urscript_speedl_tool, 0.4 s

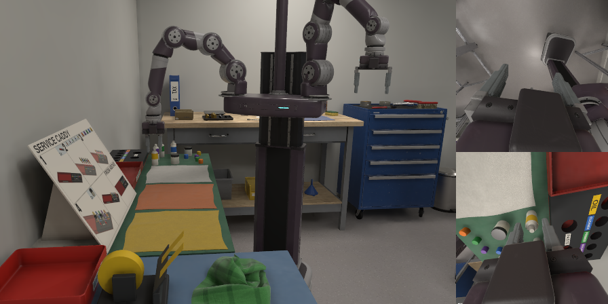R -325 357 1597, 0 100 0, -99 0 -12, 42. L 527 76 1365, 1 100 0, -93 1 36, 94. Base. Camera 431, 0 22 97, 100 -1 0

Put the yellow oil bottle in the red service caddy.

speedl(in_tool([0.001, 0.000, 0.056, 0.00, 0.00, 0.00]), a=5) # right
rq_move(142) # right
speedl(in_tool([0.000, 0.000, 0.000, 0.00, 0.00, 0.00]), a=5) # left
rq_move(0) # left
set_base([0.000, 0.000, 0.000])
